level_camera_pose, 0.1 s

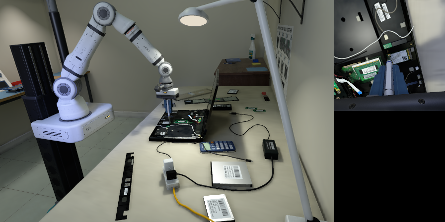R -26 415 1115, 0 100 -1, -90 0 43, 11. Base. Camera 505, -3 35 94, 100 9 0
R494604529500600499410500543011 B500500500

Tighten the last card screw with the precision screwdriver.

R494606529501600500444500583000
